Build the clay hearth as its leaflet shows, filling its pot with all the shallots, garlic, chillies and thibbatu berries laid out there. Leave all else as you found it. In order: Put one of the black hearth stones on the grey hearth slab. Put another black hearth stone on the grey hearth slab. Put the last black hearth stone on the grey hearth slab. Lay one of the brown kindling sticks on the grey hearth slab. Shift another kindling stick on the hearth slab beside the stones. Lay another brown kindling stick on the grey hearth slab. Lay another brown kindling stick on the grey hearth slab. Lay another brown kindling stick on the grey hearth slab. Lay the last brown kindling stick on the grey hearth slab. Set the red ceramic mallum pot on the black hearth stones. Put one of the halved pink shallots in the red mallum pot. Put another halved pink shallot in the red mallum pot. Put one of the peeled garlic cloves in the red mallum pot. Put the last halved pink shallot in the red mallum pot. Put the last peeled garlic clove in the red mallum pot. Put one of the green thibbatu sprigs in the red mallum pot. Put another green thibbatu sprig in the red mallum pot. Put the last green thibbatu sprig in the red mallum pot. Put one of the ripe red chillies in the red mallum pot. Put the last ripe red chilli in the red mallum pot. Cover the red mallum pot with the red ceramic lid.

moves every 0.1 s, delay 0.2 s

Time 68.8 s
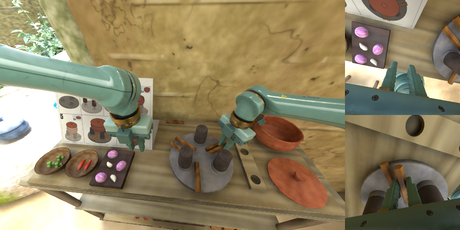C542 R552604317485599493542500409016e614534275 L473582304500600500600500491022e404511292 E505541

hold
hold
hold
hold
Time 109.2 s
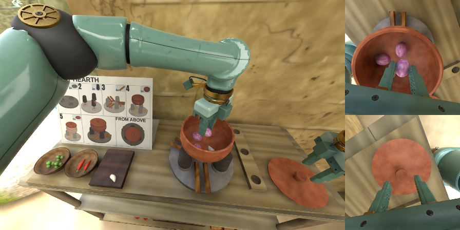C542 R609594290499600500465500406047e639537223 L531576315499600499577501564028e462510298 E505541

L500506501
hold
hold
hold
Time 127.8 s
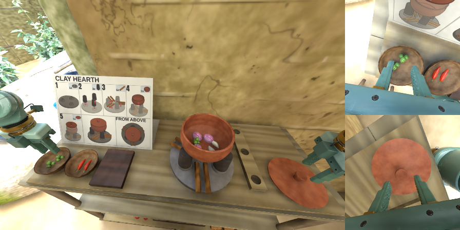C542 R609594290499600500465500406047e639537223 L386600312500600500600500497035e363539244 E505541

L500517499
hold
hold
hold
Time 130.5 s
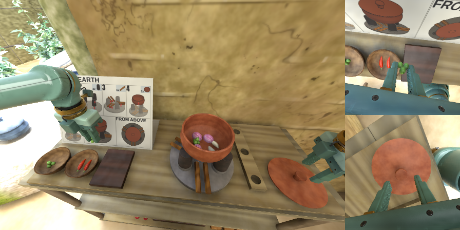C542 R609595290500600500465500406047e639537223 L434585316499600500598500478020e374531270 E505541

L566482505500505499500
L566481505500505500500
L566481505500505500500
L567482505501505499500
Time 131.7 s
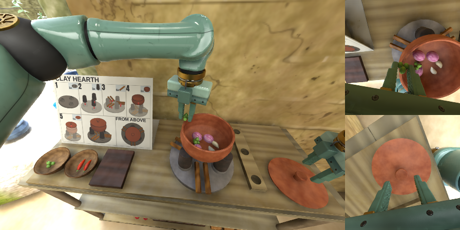C542 R609594290500600500465500406047e639537223 L516565321499600499591501458020e443510302 E505541

L528535502502502499500
L512536501
L504527500501501499510
L501515500500500499509
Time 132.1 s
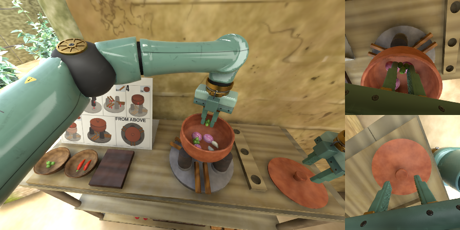C542 R609594290499600500465500406047e639537223 L533575322499600500589501454020e463518301 E505541

L500505500
hold
hold
hold
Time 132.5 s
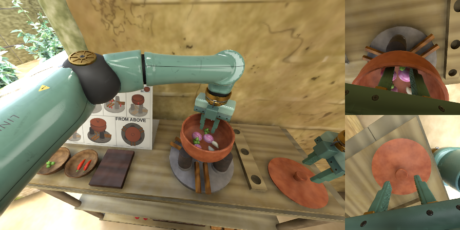C542 R609594290499600500465500406047e639537223 L533580323500600500589500454030e464522302 E505541

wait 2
L499487500
L498474500500500500507
L491460498500501500500
L480457497500503500500
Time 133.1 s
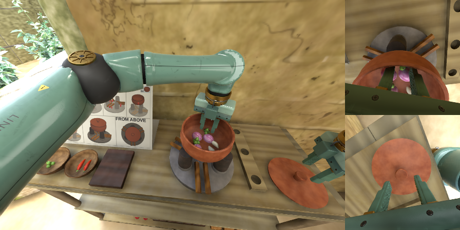C542 R609594290499600500465500406047e639537223 L533579323500600500589500454029e464521301 E505541

L460471495500505500500
L442490493499507500500
L432504492499508500500
L430510492499509501500e430510502
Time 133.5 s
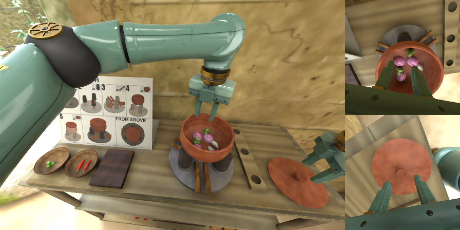C542 R609594290499600500465500406047e639537223 L525564322500600501587500451036e455512301 E505541

L430514491499509501500e431516497
L432516491499509501500
L432518491499509501500
L432518491499509501500
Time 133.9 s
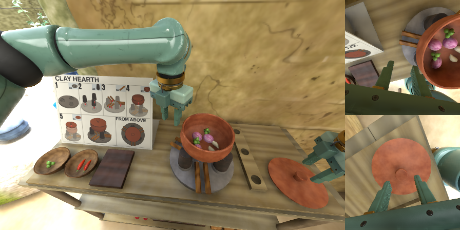C542 R609594290499600500465500406047e639537223 L500566319501600501581500442036e426515302 E505541

L431519491499509501500
L432519491499509501500
L432518491499509501500
L432518491499508501500
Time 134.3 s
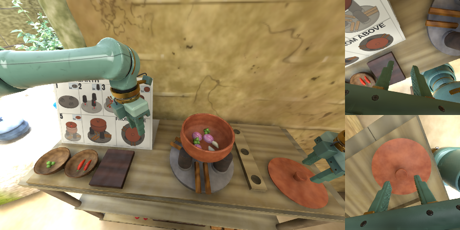C542 R609594290499600500465500406047e639537223 L469575316501600501572500431036e399523294 E505541

L432518491499508501500
L433519491499509501500
L433519491500509501500
L431519491500509501500
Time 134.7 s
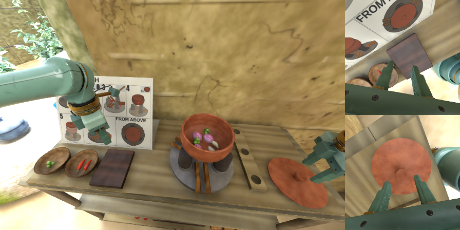C542 R609594290499600500465500406047e639537223 L441582313501600500564500423036e378532276 E505541

L431518491500509501500
L432518492500508501500
L434518492500508501500
L437517492499508501500
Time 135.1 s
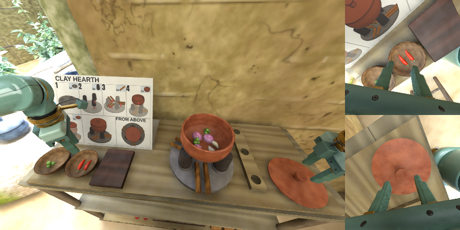C542 R609594290499600500465500406047e639537223 L416589310501600500554500416036e366538254 E505541

L449514493499507500500
L464510495500505500500
L481505497
L493501498
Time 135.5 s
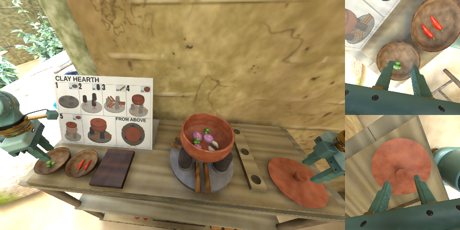C542 R609594290499600500465500406047e639537223 L388596307501600500543499410036e363538239 E505541

hold
hold
L500500500
hold
hold
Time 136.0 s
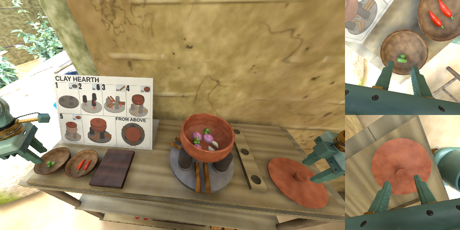C542 R609594290499600500465500406047e639537223 L383598307500600500542500409036e362538237 E505541

L501500500
hold
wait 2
L500514499
L499528499
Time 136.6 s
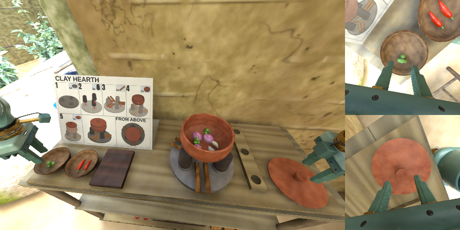C542 R609594290499600500465500406047e639537223 L383598307500600500542500409036e362538237 E505541

L499533499
L500527500
L500516499
hold
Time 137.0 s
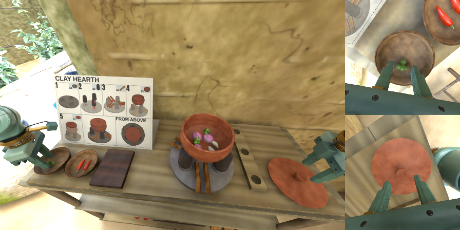C542 R609594290499600500465500406047e639537223 L383609307500600500542499409036e363539238 E505541

L500500499
hold
L500500500500500500481
hold
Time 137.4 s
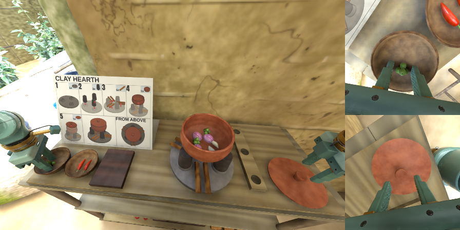C542 R609594290499600500465500406047e639537223 L383611306500600500542500409036e363539239 E505541

hold
hold
hold
L500499500500500500494
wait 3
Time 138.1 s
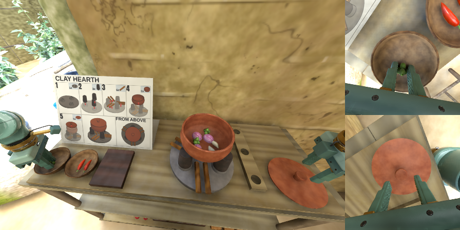C542 R609594290499600500465500406047e639537223 L383611307500600500542500409020e363539239 E505541

L507490499
L516480499
L533473499
L548472499
L558474500
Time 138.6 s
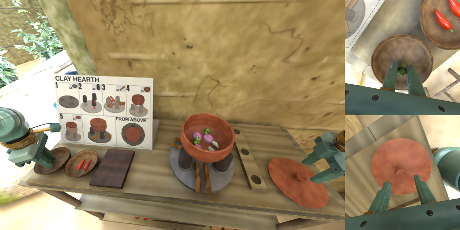C542 R609594290499600500465500406047e639537223 L386607306500600500542500409020e363539239 E505541

L563477499500500500500
L565479499e510497540
L565479499
L565478499
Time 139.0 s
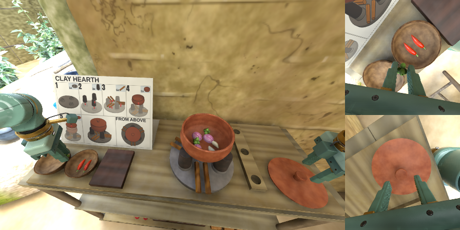C542 R609594290499600500465500406047e639537223 L408597306500600500542500409020e364539248 E505541

L565479499
L566479499
L566479499
L566479499
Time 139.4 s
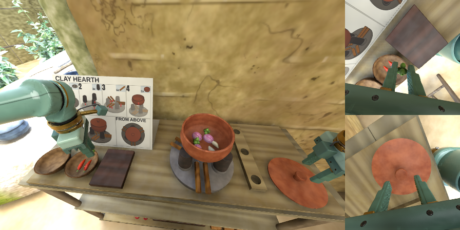C542 R609594290500600500465500406047e639537223 L432589306500600500542500409020e373536269 E505541

L566479499
L566479498500500500500
L565479499
L566478499
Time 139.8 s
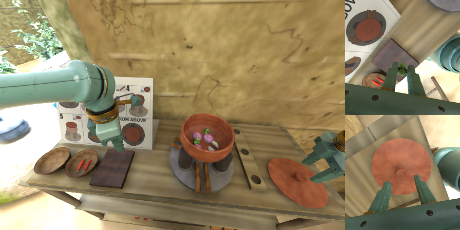C542 R609594290500600500465500406047e639537223 L459580305500600500542500409020e392528290 E505541

L566478499
L567479499
L566482499
L567490499
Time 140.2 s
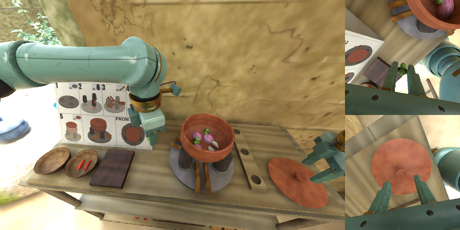C542 R609594290500600500465500406047e639537223 L486572305499600500542500409020e418517301 E505541

L566502499
L557520499501500498500e553516502
L544533499e541528503
L527534500
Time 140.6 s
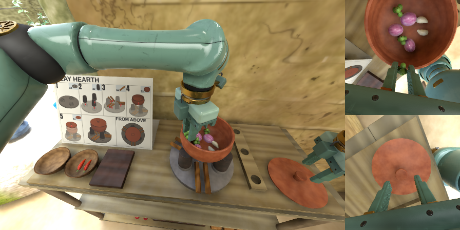C542 R609594290500600500465500406047e639537223 L517567304498600499542500409020e445513303 E505541

L513527500501500499510
L504515500501500499509
hold
L500501500
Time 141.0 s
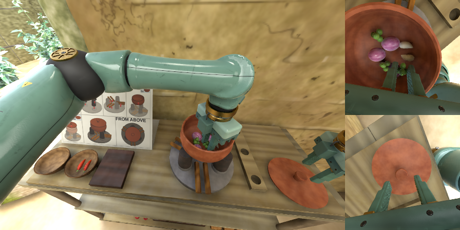C542 R609594290499600500465500406047e639537223 L529578304499600500542500409020e457522303 E505541

hold
hold
hold
L498488500
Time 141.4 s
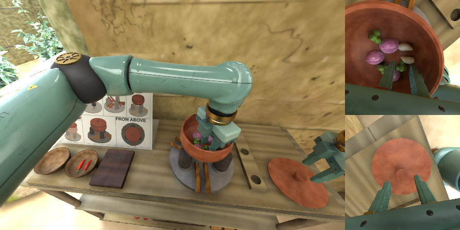C542 R609594290499600500465500406047e639537223 L530581304500600500542500409029e457523304 E505541

L494477500500499500487
L481467500500495500500
L466466499500491500500
L450475500500487500500
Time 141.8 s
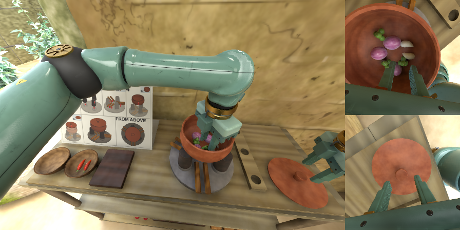C542 R609594290499600500465500406047e639537223 L529576304500600500542500409029e456520303 E505541

L440489500499485501500
L435503500499483501500
L436512500499483500500e438505493
L436518500499484501500e440513490
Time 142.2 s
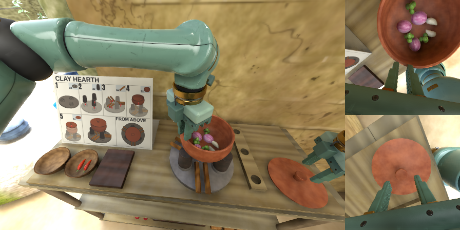C542 R609594290499600500465500406047e639537223 L510566304500600501557501418016e437511302 E505541

L437521499499484501500
L437523499500484501500
L438523499500484501500
L437523500499484501500
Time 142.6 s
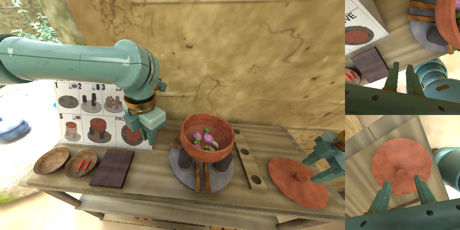C542 R609594290499600500465500406047e639537223 L481574305501600500576500435016e411514298 E505541

L437523500499484501500
L438523499500484501500
L438523499500484501500
L438523500500484501500
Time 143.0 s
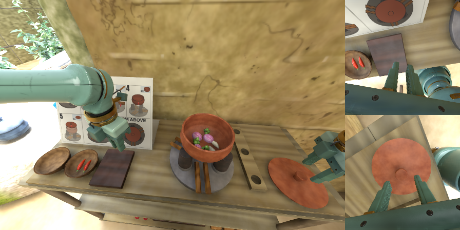C542 R609594290499600500465500406047e639537223 L458582305500600500587500452016e388522285 E505541

L438523500500484501500
L440523499500484501500
L443521499500485501500
L455516500500489501500
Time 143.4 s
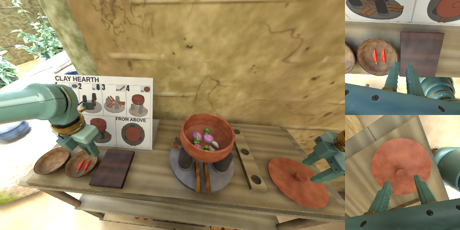C542 R609594290499600500465500406047e639537223 L430593306500600500597500476016e372532266 E505541

L468512500500492501500
L483507500
hold
L499500499500499500500
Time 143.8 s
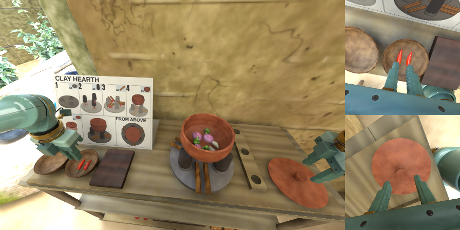C542 R609594290499600500465500406047e639537223 L414598306500600500599500489016e366537252 E505541

hold
L499502500
L498513501
L497524501
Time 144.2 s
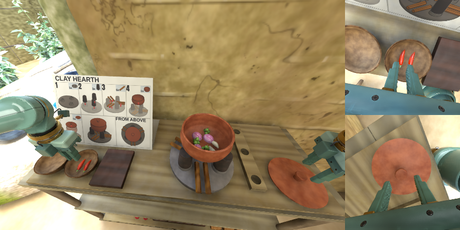C542 R609594290499600500465500406047e639537223 L413599306500600500600500491016e365537251 E505541

L498529500
L500526499
L500516499
L500505500500500500500
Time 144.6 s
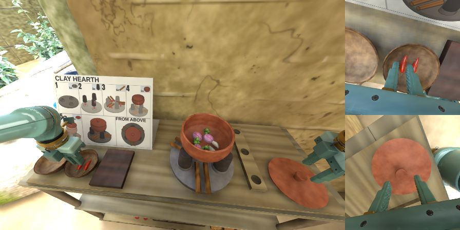C542 R609594290499600500465500406047e639537223 L412609306500600500600500491016e365539252 E505541

hold
hold
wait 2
L500499499
hold
